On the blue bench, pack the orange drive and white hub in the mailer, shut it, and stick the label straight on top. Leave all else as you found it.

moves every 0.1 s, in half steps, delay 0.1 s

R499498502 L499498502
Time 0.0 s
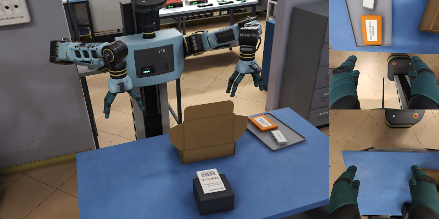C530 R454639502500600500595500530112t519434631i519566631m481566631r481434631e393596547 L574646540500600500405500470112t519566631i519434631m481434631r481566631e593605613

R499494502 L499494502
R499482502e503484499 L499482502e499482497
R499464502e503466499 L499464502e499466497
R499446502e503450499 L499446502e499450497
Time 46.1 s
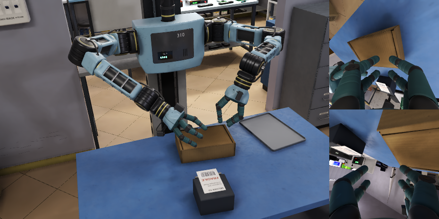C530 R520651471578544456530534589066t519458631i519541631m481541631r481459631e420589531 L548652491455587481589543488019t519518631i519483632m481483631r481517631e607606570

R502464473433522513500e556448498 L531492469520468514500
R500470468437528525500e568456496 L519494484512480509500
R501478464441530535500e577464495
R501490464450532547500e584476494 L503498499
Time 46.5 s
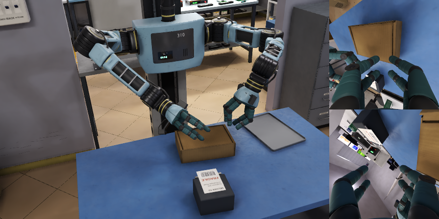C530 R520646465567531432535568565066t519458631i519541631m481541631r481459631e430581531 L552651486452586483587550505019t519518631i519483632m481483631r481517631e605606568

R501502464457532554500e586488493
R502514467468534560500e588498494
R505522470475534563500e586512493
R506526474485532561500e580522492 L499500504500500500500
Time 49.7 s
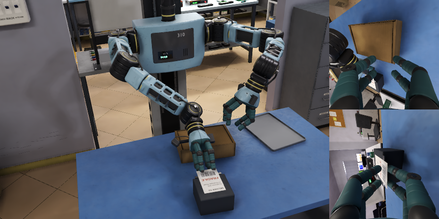C530 R523665442514539409494592539007t519488631i519512631m481512631r481488631e456607526 L552651486452586483587550506044t519530631i519470632m481471631r481529631e605606568

Rt500506500i500495500m500496500r500505500
Rt500506500i500495500m500495500r500505500
Ri500495500m500495500r500505500
Rt500501499m500495500r500504500
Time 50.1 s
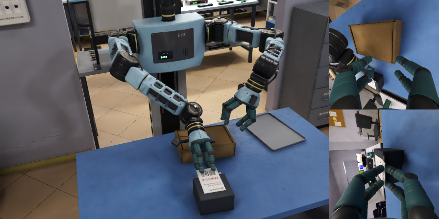C530 R523665442514539409494592539000t519493632i519508632m481508631r481493631e456607526 L552651486452586483587550505050t519532631i519467632m481467631r481533631e605606568

Rt500505498i500494497m500496498r500505498
Rt500509495i500489494m500491495r500510494
Rt500512494i500486492m500487492r500514492
hold
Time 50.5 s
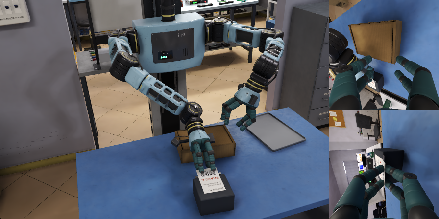C530 R523665442514539409494592539000t519495631i519506631m481506631r481494630e456607526 L552651486452586483587550506050t519533631i519467632m481467631r481533631e605606568

R499494502m500488494r500512494
R499486504t500509496
R499476504
R499468504
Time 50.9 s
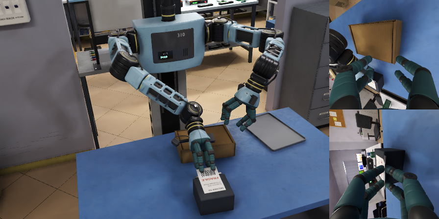C530 R523663442514539409493592539000t519495631i519506631m481506630r481494630e456606526 L552651486452586483587550506050t519533631i519467632m481467631r481533631e605606568

R497456507
R497444514
R499442536e480454501
R500452571500502500500e480450503
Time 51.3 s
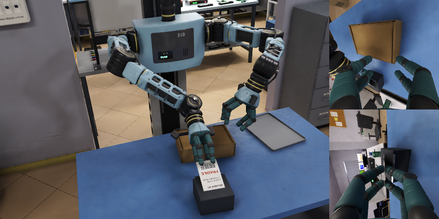C530 R523655444514539409494592539000t519495631i519506631m481506630r481494630e453600526 L552651486452586483587550506050t519533631i519467632m481467631r481533631e605606568

R502468606
R504482633
R506490646502502501500
R506494650
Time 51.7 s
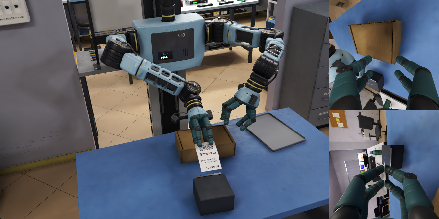C530 R523651464514539409494592539000t519495631i519506631m481506630r481494630e449593526 L552651486452586483586550505050t519533631i519467632m481467631r481533631e605606568

R508496651503504499500
R509498649e530490505
R506504633502504501500
R504516607506502502500
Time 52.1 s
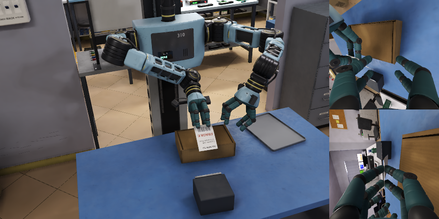C530 R525650486513540409495592540000t519495631i519506631m481506630r481494630e450591527 L552651486452586483586550505050t519533631i519467632m481467631r481533631e605606568

R502530574508502501500
R500538543510502502500
R499540525510500502500
R498536516510500502500
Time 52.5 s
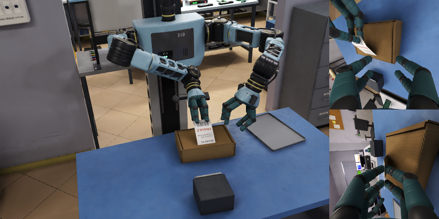C530 R525656498511545411494589544000t519495631i519506631m481506630r481494630e455594527 L552651486452586483587550506050t519533631i519467632m481467631r481533631e605606568

R498528512508500501500
R497516507506500500500
hold
hold
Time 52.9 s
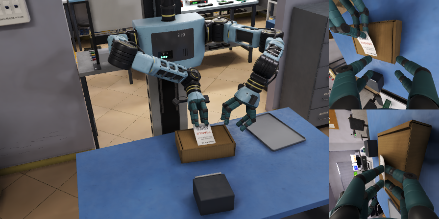C530 R525660500511548413494588548000t519495631i519506631m481506630r481494630e455596527 L552651486452586483587550506050t519533631i519467632m481467631r481533631e605606568

R499500502
hold
L496498500
L480500496
